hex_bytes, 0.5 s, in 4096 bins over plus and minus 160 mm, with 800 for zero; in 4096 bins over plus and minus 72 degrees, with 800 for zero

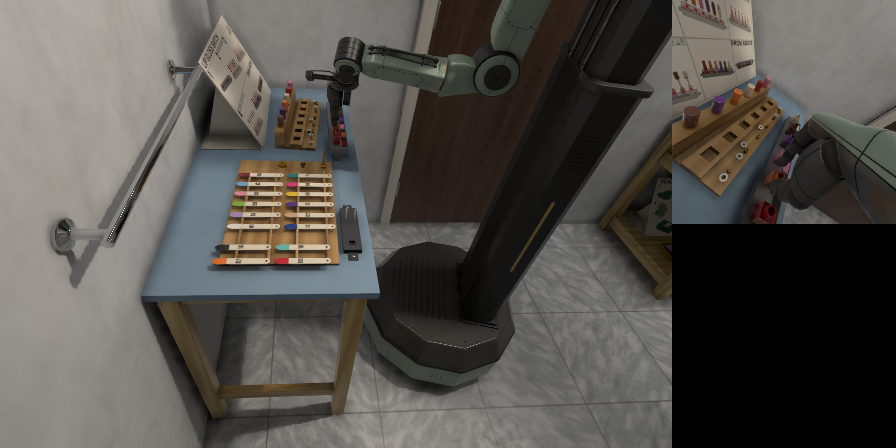R 28 559 1055, -1 100 1, -4 -1 100, 13, tips 19 33 149, 20 77 151, 8 54 76, -13 51 68. Base. Camera 1415, 4 69 72, 100 -6 0

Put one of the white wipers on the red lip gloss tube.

ADB6EC7F28087FF5F1E6B7FE81E8008067FF7F37FE7FD8698017F1869800800800
